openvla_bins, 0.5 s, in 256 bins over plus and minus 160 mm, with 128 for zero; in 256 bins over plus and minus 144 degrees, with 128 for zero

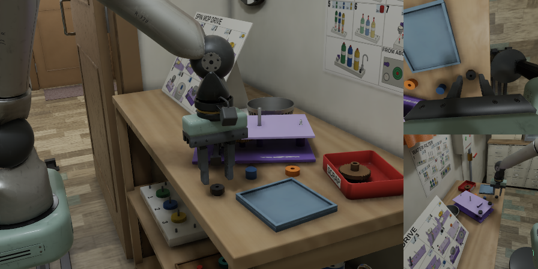R 29 76 844, 5 93 36, -94 16 -30, 38. Base. Camera 1214, -5 -93 -35

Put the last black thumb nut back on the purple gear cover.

128 144 134 128 128 128 88 128 128 128
